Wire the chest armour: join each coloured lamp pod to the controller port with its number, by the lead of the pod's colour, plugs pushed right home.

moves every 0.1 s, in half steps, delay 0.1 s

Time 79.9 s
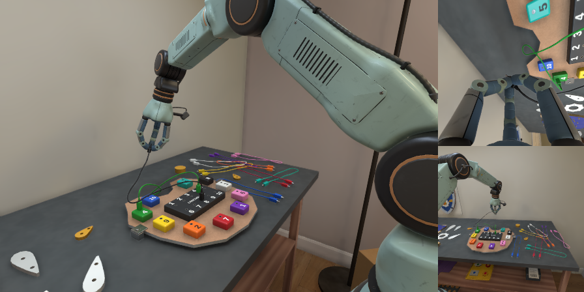C516 R452559442475597497506498400002t500494643i510502644m489503644e521474380

R557500518471526496500
R557502518471526494500
R557508520471526494500
R558510522473526496500
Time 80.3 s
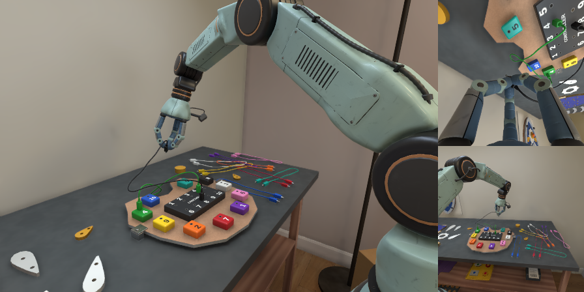C516 R463559445476595483488479403002t500494643i510503644m489503644e524476385

R560512524471526496500t500513492
R560516526471526496500
R560522528471526494500
R561526530471524494500m532491476
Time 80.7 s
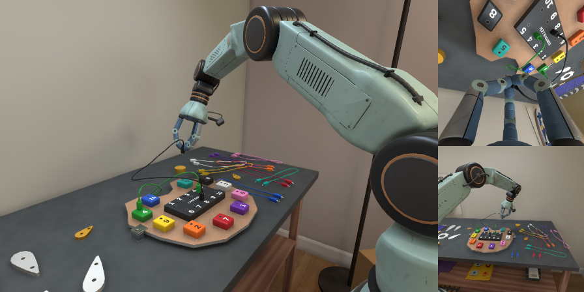C516 R477562450473590466466458416002t500494643i510503644m489503644e531486396

R561532534471524496500i469490477
R562538538471526496500
R551548533475524495500t500512492
R529558520481518496500
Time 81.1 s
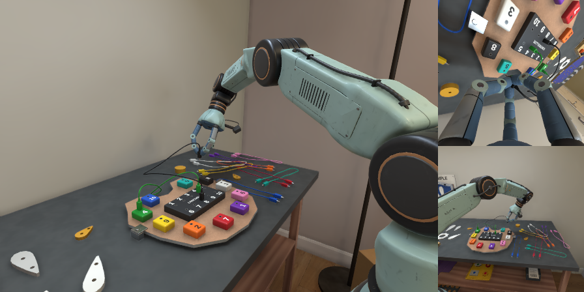C516 R489567457470584455452445432002t500494643i510503644m489503644e536497405

R511554507488510498500
R502538502i469490476
R500522500t499512493m533491475
hold
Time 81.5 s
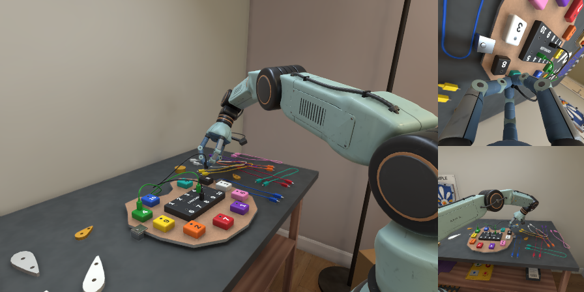C516 R493578459467579449445440442002t500494643i510503644m489503644e539510410

R500502500
Ri469491477m532492476
Rt499511493i470492478
hold
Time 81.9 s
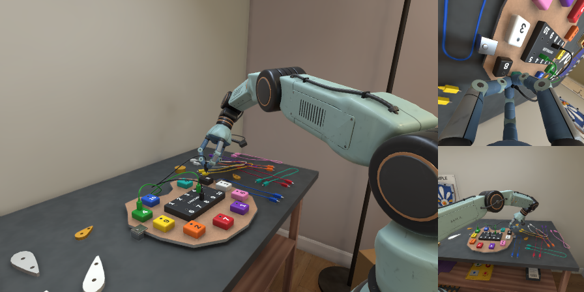C516 R493579459467580449445440442002t500494644i510503644m489503644e539510410

Rm532492477
Rt499510494
hold
R498506498499500504500i470492479
R494516499497500508500t499510494
R492522499497502508500t499510494
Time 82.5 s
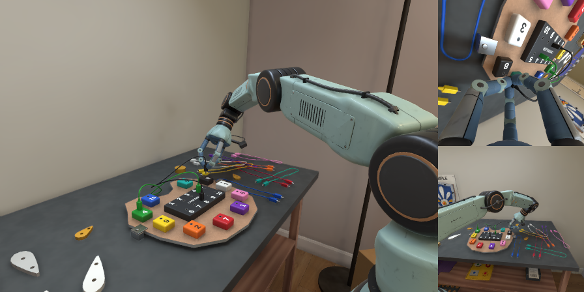C516 R492581459465578448447438442002t500494644i510503644m489503644e539511410

R492520499
R494514499t499509495m532493477
R498512502t499509495
R501514504t499509495i471492479
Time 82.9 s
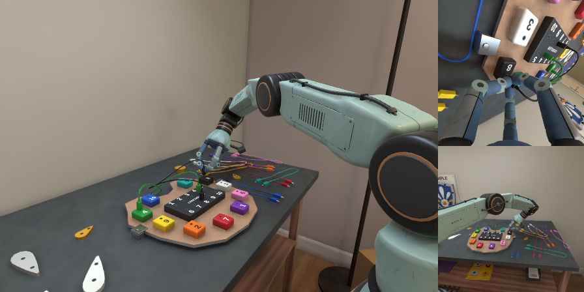C516 R491583459463577448448436443002t500494644i510503644m489504644e539514411

R500514502t499508495
R498512498t499507496i470492479
Rt499507496
Rt499507496
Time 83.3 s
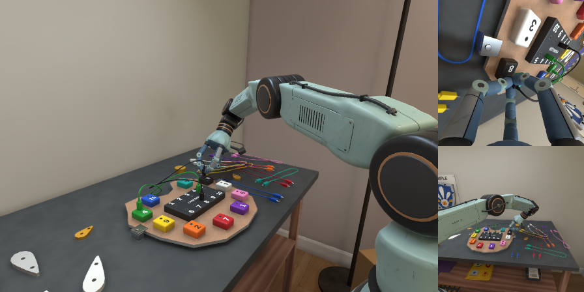C516 R491584459462577448448436443002t500495643i510504644m490505645e539514411

R498510498
Rt499506496
hold
hold
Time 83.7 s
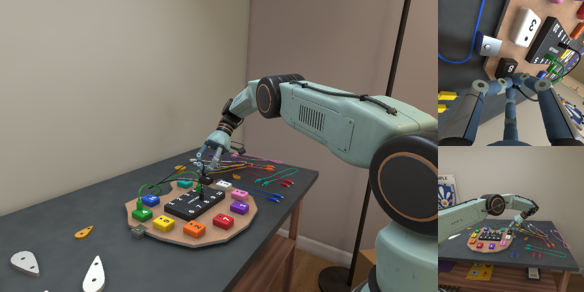C516 R491584459462577448448436443002t500495643i510504644m490505645e539514411

R498516500i469491478m532491476
R500520500t499507496i469491477m532490475
R500522500
R498524500t500515489i472485479m528485479
Rt500516488i471484477m529484477
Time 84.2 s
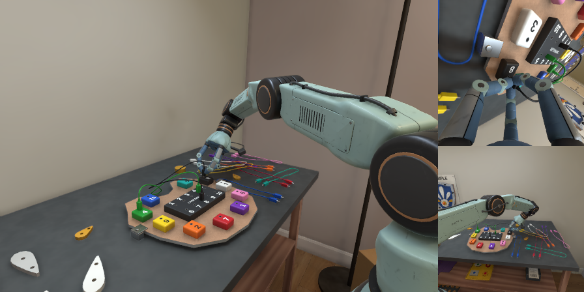C516 R491585459462577448448436443002t500496642i510505644m489506644e539515411

R498518498t500516488i471484476m530484476
Rt500516488i470484475m531483475
Rt500517487i469483473m532483473
Ri468483473m533482472
Rt500518486i467483472m533482471
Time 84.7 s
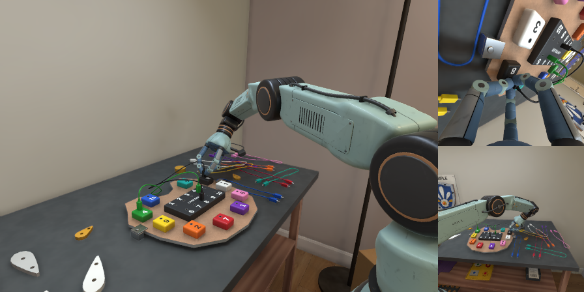C516 R491586459462577448448436443001t500498641i510505644m489505644e539516411

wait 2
R498508498t500509494i481490488m519490488
R498502498t500499500i499500500m501500500
R498500498t500498500i502501500m499501500
Rt500497500i503502500m497502500
R498500500
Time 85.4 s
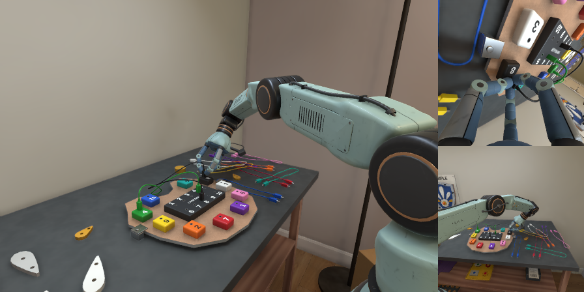C516 R491586459462577448448436443005t500495642i512505644m487505645e539515411

R500492500
R507476507m500501500
R516458516m501500500
R517436518t500494502i501501501m500501501
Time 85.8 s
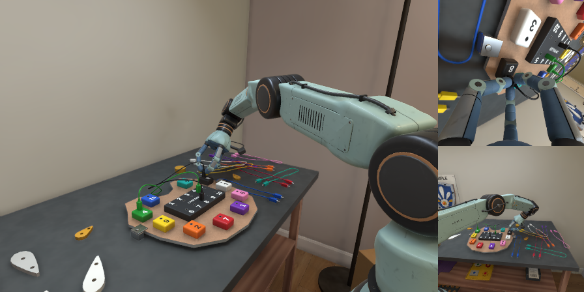C516 R492582460463577448448437443009t500493642i513506644m486507645e540515411

R514424514500498500500t500491503i502502501m499502501
R507446507t500491504i502502502m498502502
R502482502t500494502
Rt500497501i502502501
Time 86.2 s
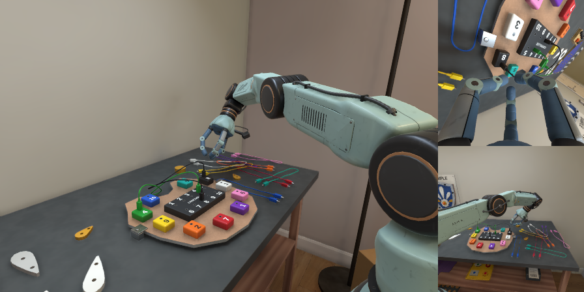C516 R494570463463577449448437443016t500485645i515508645m485508646e542515412

Rm499501500
Rt500499501
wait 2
B500499500
B500495500
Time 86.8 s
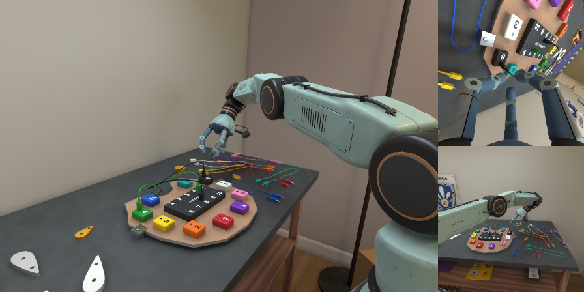C516 R494570463463577448448437443022t500481647i517510646m483510647e542515412

B500489500
B500482500
B500477500
B499473500
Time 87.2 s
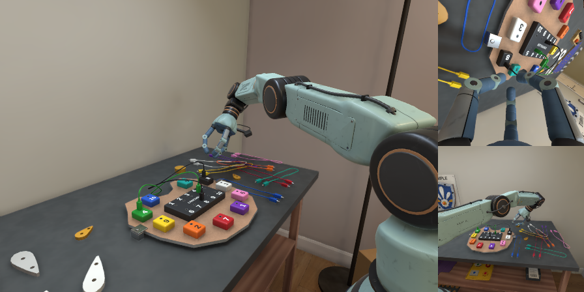C516 R497570467463577448448437443022t500481647i517510646m483510647e544515415

B499469500
B499466500
B500465500
B500465500
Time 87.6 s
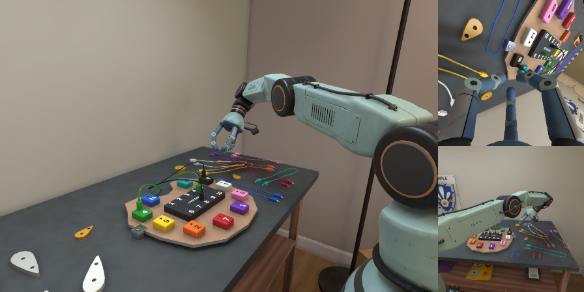C516 R505570479463577448448437443022t500481647i517510646m483510647e551515426

R500500498 B500465500
B499466500
B499469500
B499472500
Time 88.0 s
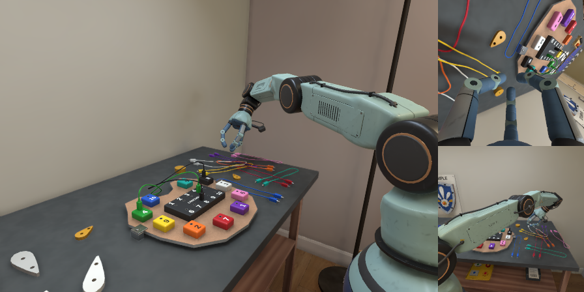C516 R513570491463577448448437443022t500481647i517510646m483510647e560515439

B500477500
B500482500
B500487500
B500493500
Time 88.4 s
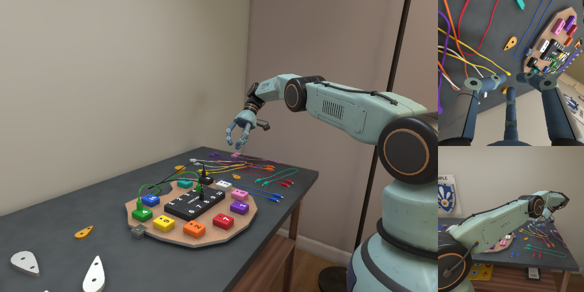C516 R519570500463577448448436443022t500481647i517510646m483510647e566515449

hold
hold
hold
hold
